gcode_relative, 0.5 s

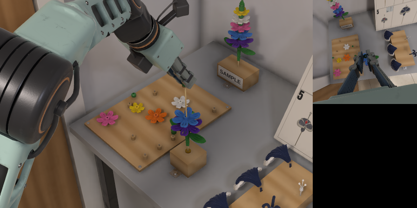R 591 -74 258, 51 -17 -85, -30 -95 1, 12. Base. Camera -152 -437 919, 65 38 -66, 46 -89 -6

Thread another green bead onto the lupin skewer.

G91 G1 X0.7 Y-0.1 Z-8.7 A0.0 B0.0 C0.0 S0.0
